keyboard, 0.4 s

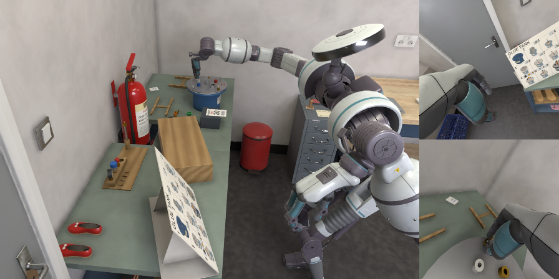R -62 831 1962, -2 100 3, -33 -4 94, 7, tips 20 38 154, 23 77 155, 8 54 93. L 262 623 580, 0 100 0, 95 0 33, 40, tips 21 -27 153, 30 -88 155, 6 -88 154. Base. Camera 1006, 2 56 83, 100 -3 0

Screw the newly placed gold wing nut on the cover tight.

R> e9 x7 thumb 1 0 0 index 0 -1 -1
